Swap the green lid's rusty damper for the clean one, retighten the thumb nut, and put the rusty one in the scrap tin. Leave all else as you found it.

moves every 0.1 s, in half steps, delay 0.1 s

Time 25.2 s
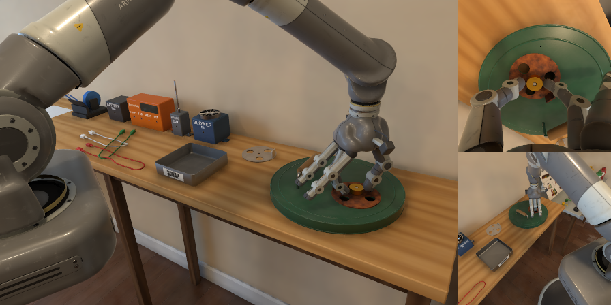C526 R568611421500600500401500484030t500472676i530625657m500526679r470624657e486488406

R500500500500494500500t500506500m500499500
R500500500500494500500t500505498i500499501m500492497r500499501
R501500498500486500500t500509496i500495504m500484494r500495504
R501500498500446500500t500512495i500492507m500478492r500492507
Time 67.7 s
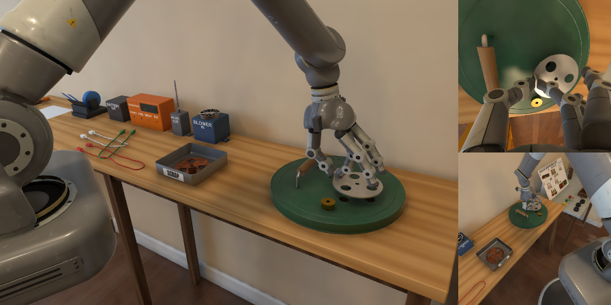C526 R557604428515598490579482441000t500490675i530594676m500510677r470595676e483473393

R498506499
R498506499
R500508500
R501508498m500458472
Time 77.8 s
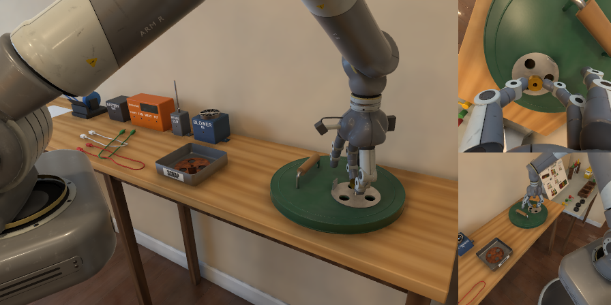C526 R568607420500600500502500600025t500476675i530595677m500524678r470595676e507484365

R500510500
R500510500
R500510500
R500508500500498500500
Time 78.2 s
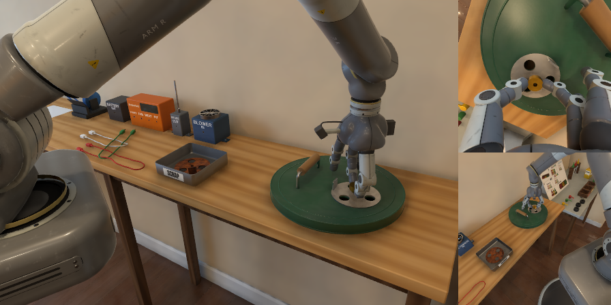C526 R568610420500600500502500600025t500476675i530595677m500524678r470595676e507485365

hold
hold
R500502500500544500500e498500506
R500502500500588500500
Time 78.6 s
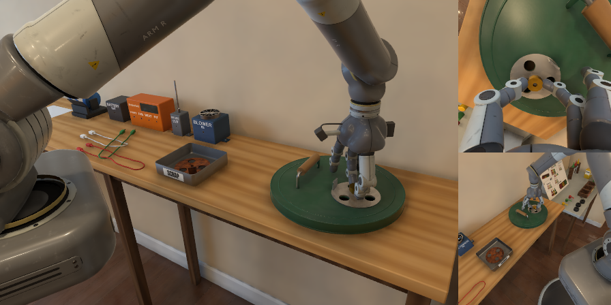C526 R568610420500600500506500600025t500476675i530595677m500524678r470595676e507485365

R500502500500604500500
R500502500500608500500
R500502500500608500500
R500502500500608500500t500512496m500481493r500499501
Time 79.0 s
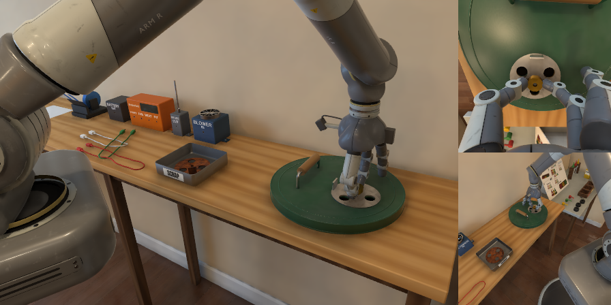C526 R568610420500600500576499565025t500476675i530595677m500524678r470595676e504483371

R500500500500608500500
R500500500499606502500
R500502500499606502500
R501500498500608500500e486498525
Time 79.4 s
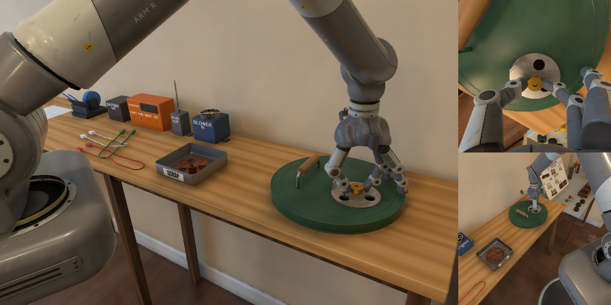C526 R568610420500600500599500488025t500475675i530595677m500524678r470594676e500482379

R501500498500608500500
R501500498500606500500
R501500498498606499500
R499500497498606499500
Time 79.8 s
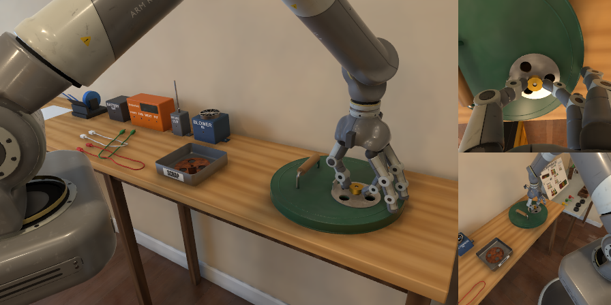C526 R568610420500600500559500419025t500475676i530595677m500524678r470594677e497482385

R499500497500606500500
R499500497500608500500
R499500497500608500500
R498500499500606500500e482506530
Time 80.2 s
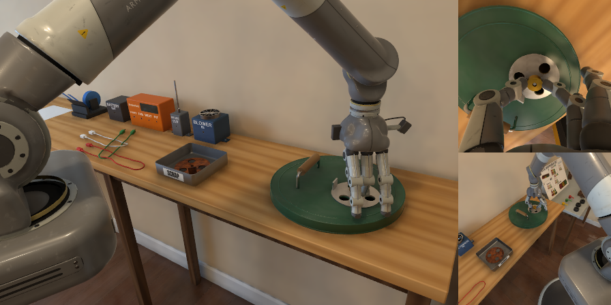C526 R568610420500600500479500402025t500475676i530595677m500523677r470594677e492483393

R498498499500606500500
R499498497498606499500
R498500499498606499500
R498498499500602500500
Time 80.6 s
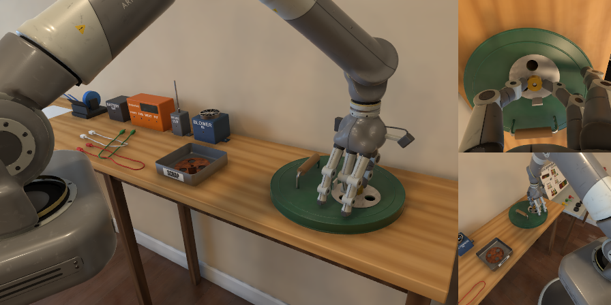C526 R568610420500600500414500449025t500475676i530595677m500523677r470594677e488486401

R498498499500566500500
hold
R498498499500502500500
hold
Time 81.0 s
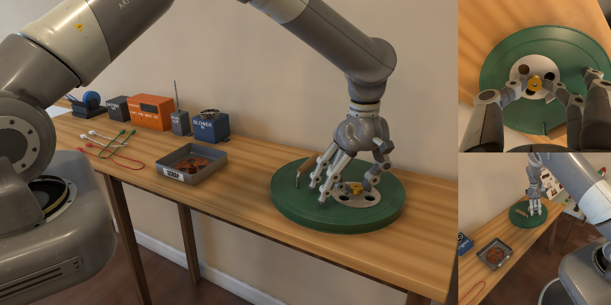C526 R568610420500600500401500486025t500475676i530595677m500523677r470594677e486487404

Rt500511496m500485495
R500498500500498500500t500504499m500494499
R500498500500494500500t500499500m500501500
R500500500500490500500t500498500m500502500e501504504
R502500501500484500500t500497500m500503500e498504506
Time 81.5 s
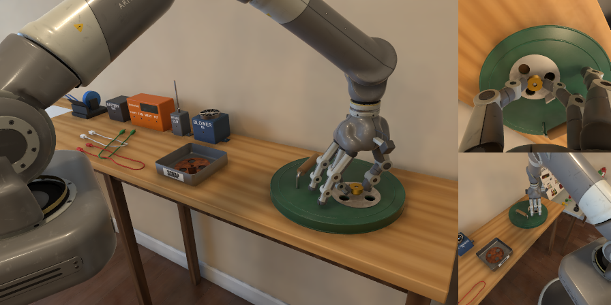C526 R568610420500600500401500483028t500473676i530595677m500525678r470594677e486487404

R499500502500448500500t500496500m500503500
R500500500500406500500t500497500
R501498498500388500500i500507497r500507497
R501500498500384500500t500499500i500517491r500517491
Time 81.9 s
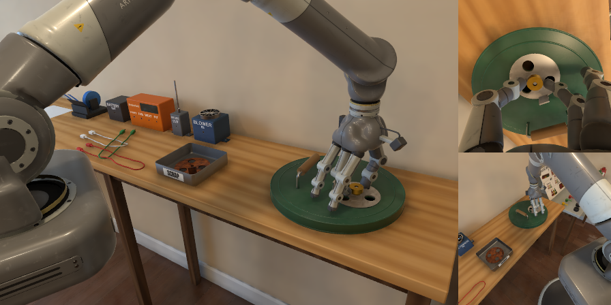C526 R568610420500600500422500437035t500470676i530595677m500528678r470594677e489485399

R499500502500384500500t500499500i500519489r500523486
R500500500500384500500i500516490r500520487
R500498500500384500500i500513491r500514489
R500498500502386501500i500510491m500501500r500508493
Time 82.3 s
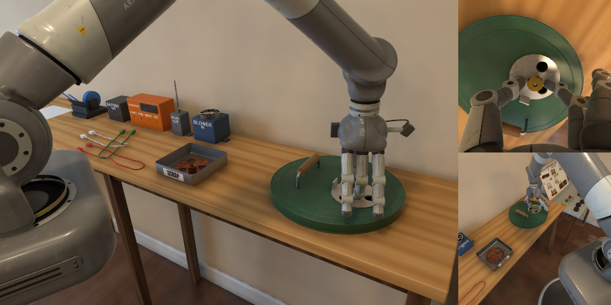C526 R568610421500600500490500401036t500469676i530613666m500528678r470616664e492483394

R500500500502388501500
R501500498500388500500i500505496r500503498
R500500500500390500500
R500500500499390502500e523502461
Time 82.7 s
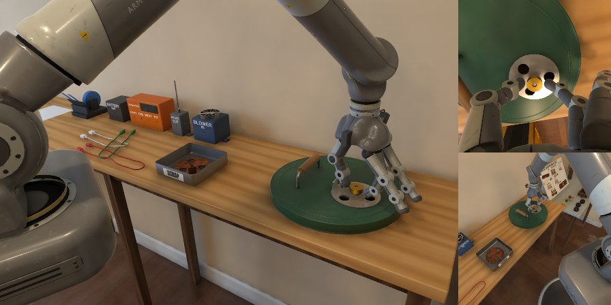C526 R568610421501600500578500437037t500469676i530620661m500529678r470624657e498482384

R500500500499392502500i500505496
R501500498500392500500
R498500499500390500500i500502498
R498500499500390500500
